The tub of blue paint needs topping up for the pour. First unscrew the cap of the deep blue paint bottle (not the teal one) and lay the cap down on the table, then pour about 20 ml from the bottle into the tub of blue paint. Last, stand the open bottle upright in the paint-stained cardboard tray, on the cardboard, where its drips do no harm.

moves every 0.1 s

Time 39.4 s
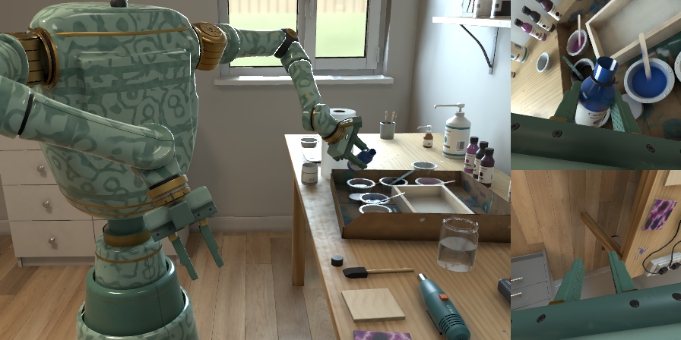C518 R475604425541588475590467530035e391524416 L579607595573564522461566436040e518525633

hold
hold
hold
hold
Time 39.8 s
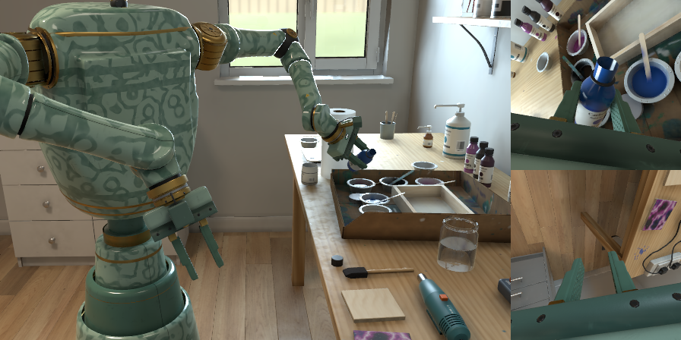C518 R475604425541588475590467530035e391524416 L579607595573564522461566436040e518525633

hold
hold
L505503502505504502500
L511507504511509504500
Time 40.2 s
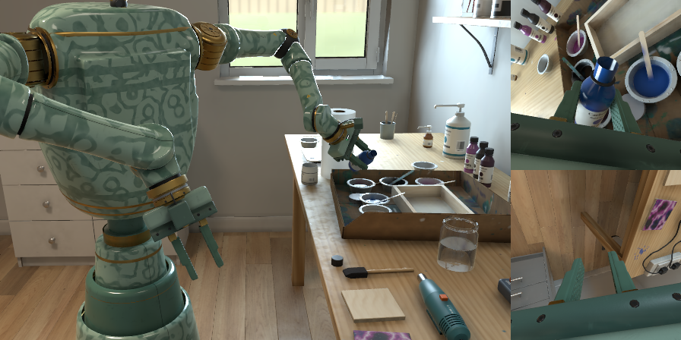C518 R475604425541588475589467530035e391524416 L581608595573564523457569441040e518526633

L510508504513511504500
L505507503512510504500
L503507502512510504500
L503507502512511504500
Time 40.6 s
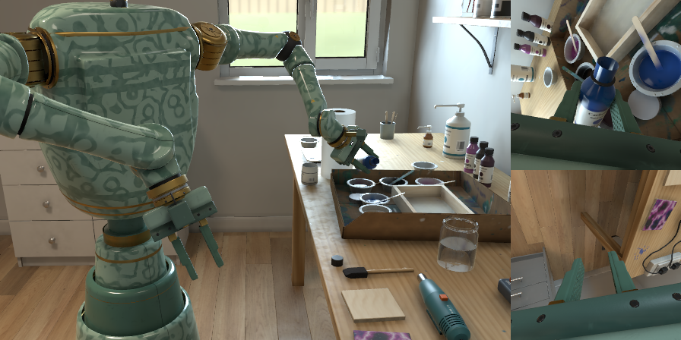C518 R475604425541588475590467530035e391524416 L584612596573565523445575463040e520527631

L504508502512511504500
L504508501512511504500
L504508500513511504500
L504508500512511504500
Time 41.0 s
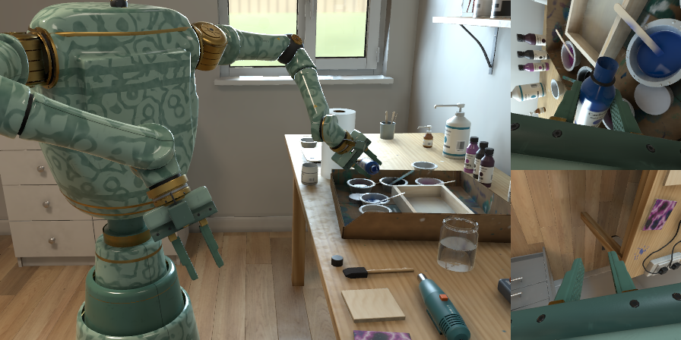C518 R475604425541588475590467530035e391524416 L586616597573565523437576487040e521529629

L503506500510509503500
L502504500508507502500
L501502500
hold
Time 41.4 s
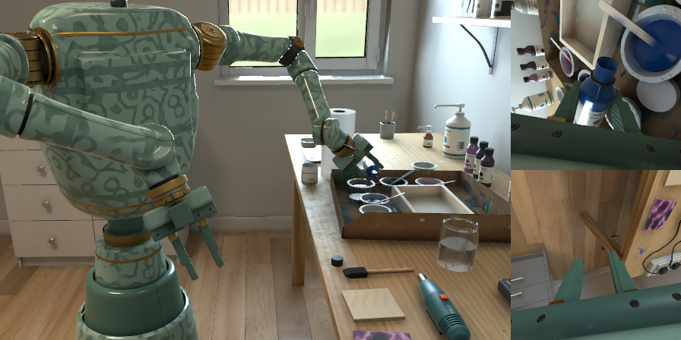C518 R475604425541588475590467530035e391524416 L587618597573564523434575500040e522531628

L500499500500500500500
hold
hold
hold
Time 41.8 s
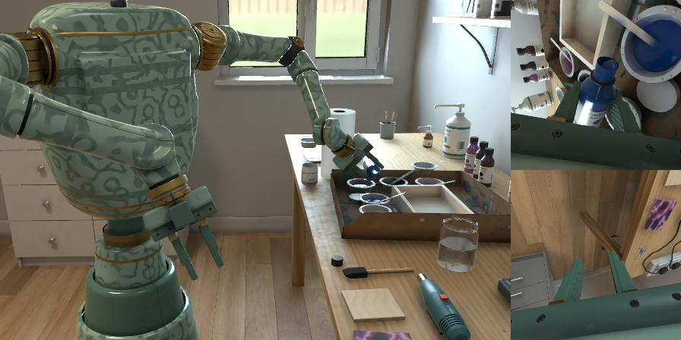C518 R475604425541588475590467530035e391524416 L587617597573564523434575500040e522531628

hold
L499499501
hold
hold
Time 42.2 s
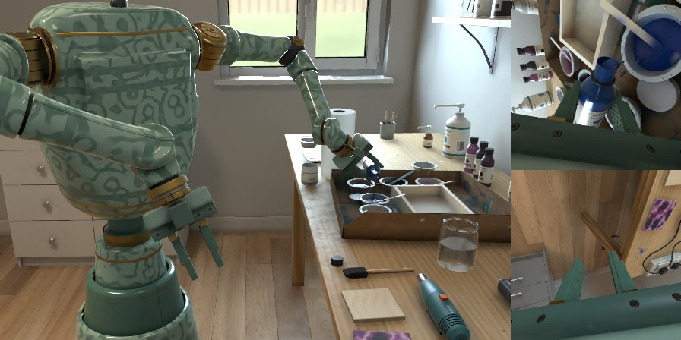C518 R475604425541588475590467530035e391524416 L587617597573564523434575500040e522531628

hold
hold
hold
L500500500501501500500
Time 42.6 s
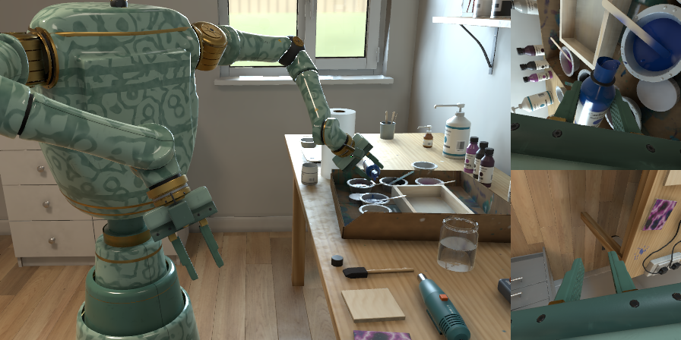C518 R475604425541588475590467530035e391524416 L587617597573564523434575500040e522531628

L501502499504503501500
L502504499506505502500
L501503499505504502500
hold
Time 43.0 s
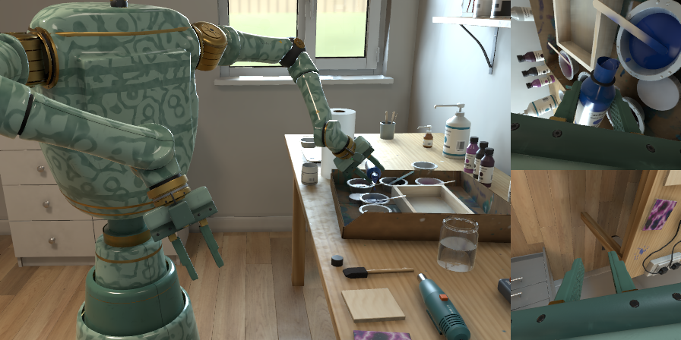C518 R475604425541588475590467530035e391524416 L587619597573565523432573509040e523532627

hold
hold
hold
hold
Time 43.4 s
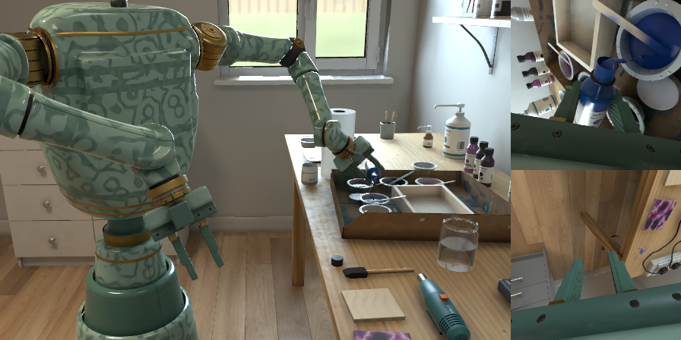C518 R475604425541588475590467530035e391524416 L587619597573565523432573509040e523532627

hold
hold
hold
hold
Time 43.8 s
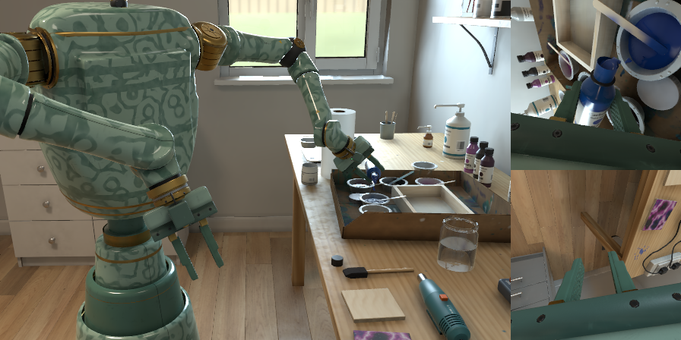C518 R475604425541588475590467530035e391524416 L587619597573565523432573509040e523532627

hold
hold
hold
L501500499502503500500
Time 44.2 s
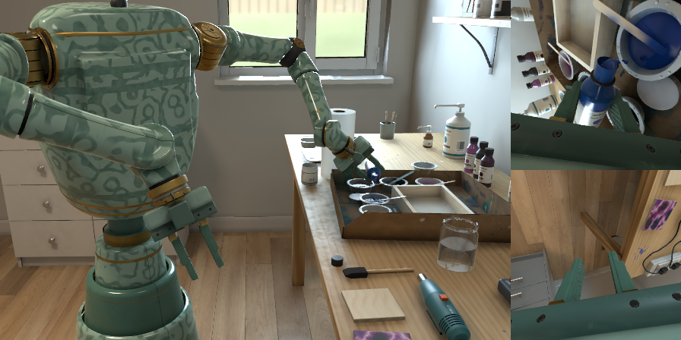C518 R475604425541588475590467530035e391524416 L587619596573564523432573509040e523532627

L502502499504505501500
hold
L500500500501501500500
L499499500
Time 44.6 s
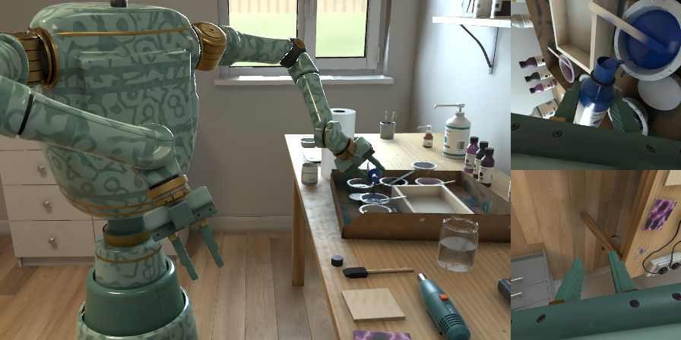C518 R475604425541588475590467530035e391524416 L588619596573564522432572514040e523532627

hold
hold
hold
hold
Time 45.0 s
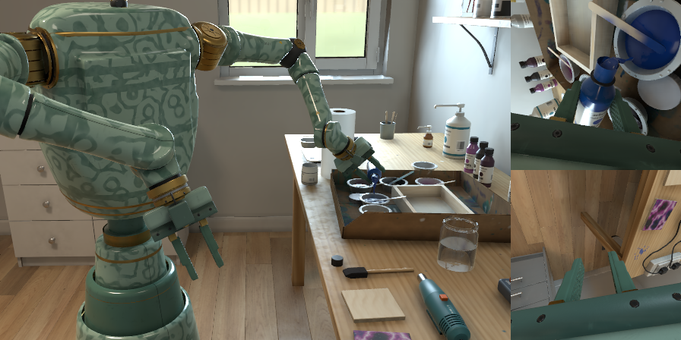C518 R475604425541588475590467530035e391524416 L588619596573564522432572515040e523532627

hold
hold
hold
hold
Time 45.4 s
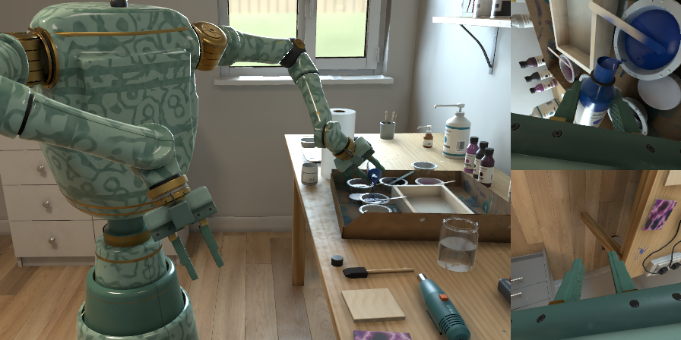C518 R475604425541588475590467530035e391524416 L588619596573564522432572514040e523532627

hold
hold
hold
hold
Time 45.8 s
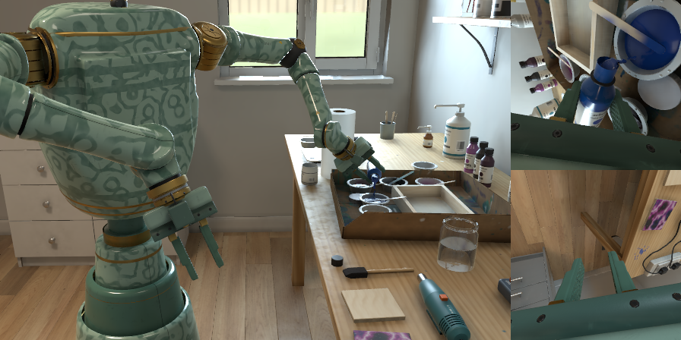C518 R475604425541588475590467530035e391524416 L588619596573564522432572514040e523532627

hold
hold
L497495501495495498500
L495491502489490497500
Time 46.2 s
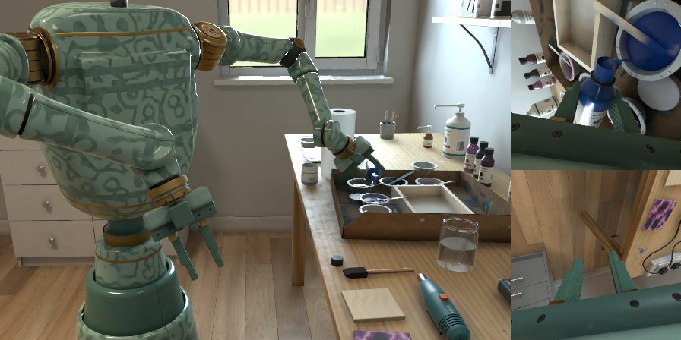C518 R475604425541588475590467530035e391524416 L587618596573564523433574507040e523532627

L494490502486488496500
L494490501486488495500
L495490501487488495500
L495490500487488496500
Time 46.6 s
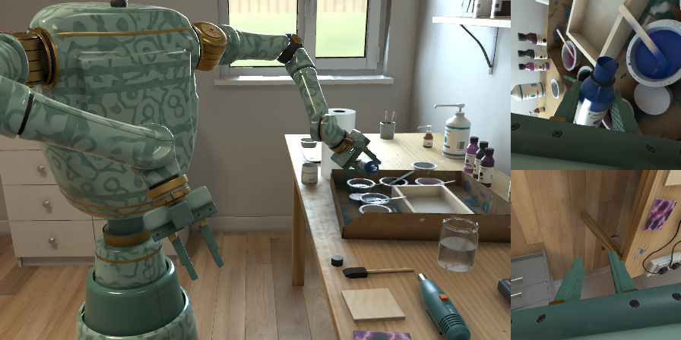C518 R475604425541588475590467530035e391524416 L585614597573564523439577480040e521529630

L495490499487488496500
L495490499487488496500
L495491498487489496500
L496492498488490496500
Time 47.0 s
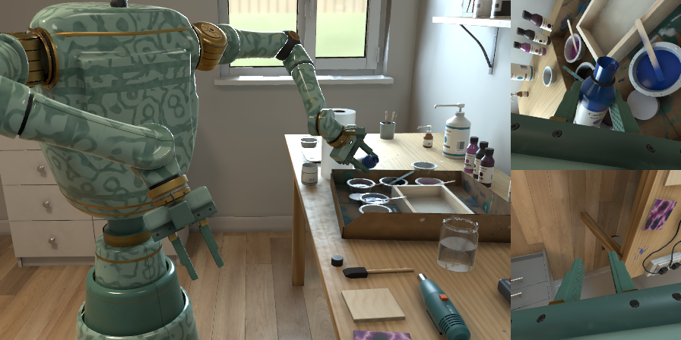C518 R475604425541588475590467530035e391524416 L583610596573564522449573455040e520527632

L497495499493493497500
hold
L500499499
hold
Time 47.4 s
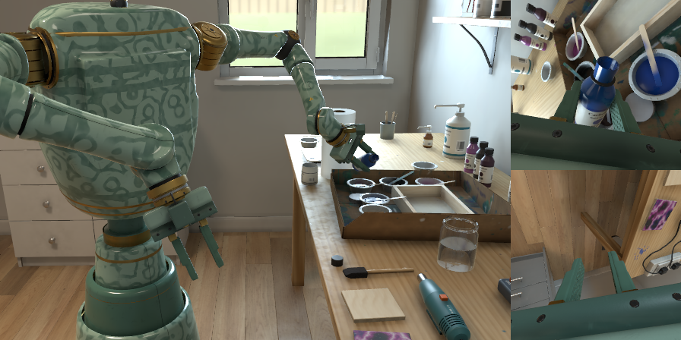C518 R475604425541588475590467530035e391524416 L582610596573564523452572450040e520527632

hold
hold
hold
hold
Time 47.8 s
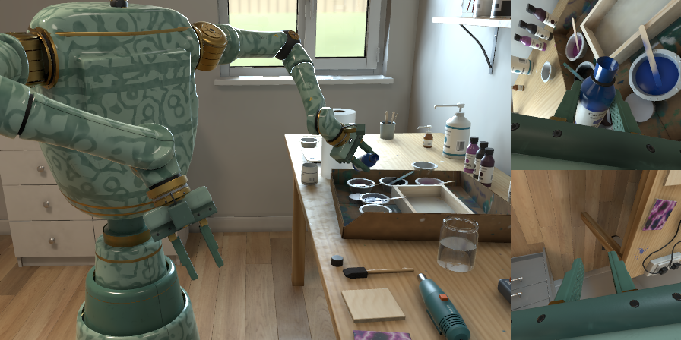C518 R475604425541588475590467530035e391524416 L582609596573564523452572450040e520527632

hold
hold
hold
hold
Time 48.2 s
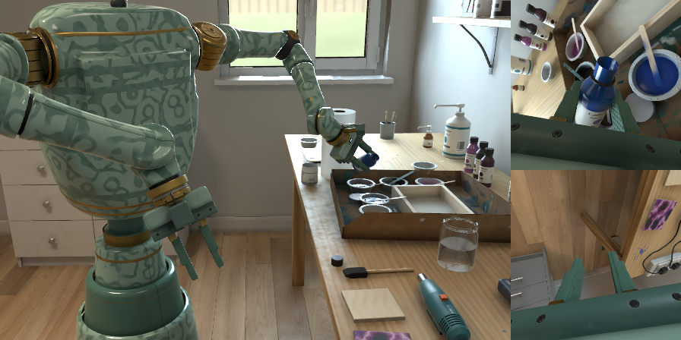C518 R475604425541588475590467530035e391524416 L582610596573564523452572450040e520527632

hold
hold
hold
hold
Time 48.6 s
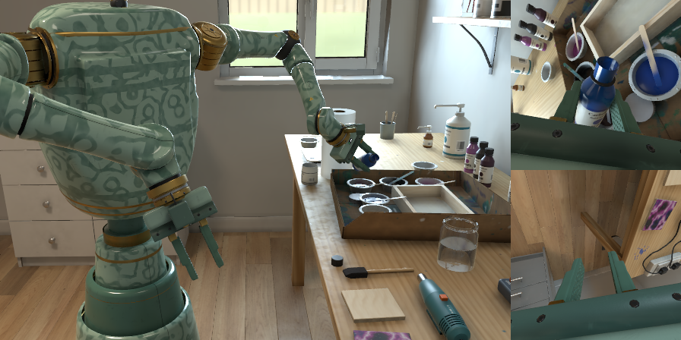C518 R475604425541588475590467530035e391524416 L582610596573564523452572450040e520527632

hold
hold
hold
hold
